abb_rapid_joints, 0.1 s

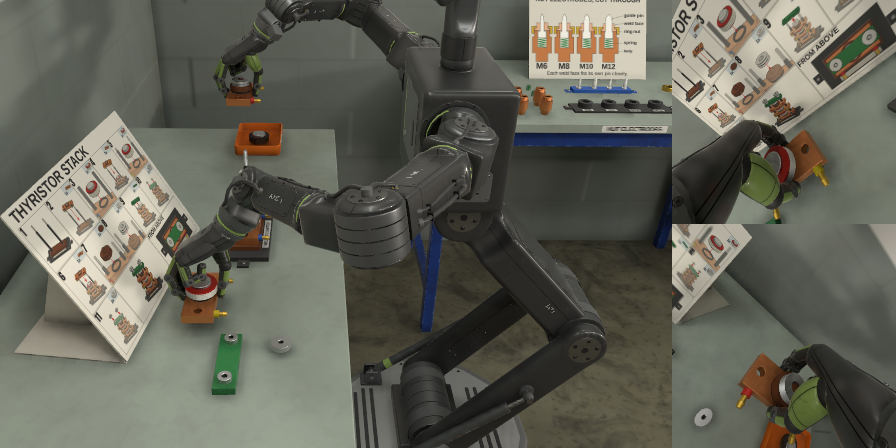R joints 121 66 -100 120 -102 80 -128, 460 -274 225, 0 -9 -100, 100 3 0, 47, tips 16 16 124, 23 79 125, 5 78 125, -10 43 56, -22 42 51. L joints 98 61 -110 119 50 -65 67, 486 261 48, -1 12 -99, -100 3 1, 47, tips 16 -17 125, 24 -80 125, 6 -80 125, -10 -41 59, -21 -40 53. Torso joints 359. Base. Camera 290 1220 755, -3 -86 -51, -100 3 2
T_ROB_R: MoveAbsJ [120.7,65.8,-100.3,120.1,-102.3,79.7,-128.3], vmax, fine, tool0;
T_ROB_R: g_MoveTo 47.4;
T_ROB_R: Set_thumb [16.0,16.4,124.4];
T_ROB_R: Set_index [23.3,79.2,125.4];
T_ROB_R: Set_middle [5.3,78.5,125.0];
T_ROB_R: Set_ring [-10.0,43.3,55.7];
T_ROB_R: Set_little [-22.0,42.2,50.6];
T_ROB_L: MoveAbsJ [98.1,60.7,-110.1,119.1,49.7,-64.7,66.6], vmax, fine, tool0;
T_ROB_L: g_MoveTo 47.5;
T_ROB_L: Set_thumb [15.6,-17.4,124.5];
T_ROB_L: Set_index [23.6,-80.1,125.1];
T_ROB_L: Set_middle [5.8,-79.7,125.2];
T_ROB_L: Set_ring [-9.9,-40.5,58.9];
T_ROB_L: Set_little [-21.3,-39.6,53.1];
Set_torso [359.1];
Set_base [0.0,0.0,0.0];

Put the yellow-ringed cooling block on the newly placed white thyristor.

T_ROB_R: MoveAbsJ [120.9,65.8,-100.1,120.1,-102.0,80.0,-128.4], vmax, fine, tool0;
T_ROB_R: g_MoveTo 33.0;
T_ROB_R: Set_thumb [18.8,59.3,108.5];
T_ROB_R: Set_index [21.6,54.7,119.6];
T_ROB_R: Set_middle [4.9,57.0,118.0];
T_ROB_R: Set_ring [-10.1,43.5,55.6];
T_ROB_R: Set_little [-21.4,41.7,51.1];
T_ROB_L: MoveAbsJ [104.7,61.3,-105.3,120.1,59.1,-70.6,61.2], vmax, fine, tool0;
T_ROB_L: g_MoveTo 32.5;
T_ROB_L: Set_thumb [19.2,-59.9,108.4];
T_ROB_L: Set_index [21.7,-57.2,120.2];
T_ROB_L: Set_middle [5.3,-57.1,118.0];
T_ROB_L: Set_ring [-10.0,-41.4,57.5];
T_ROB_L: Set_little [-21.1,-40.2,52.3];
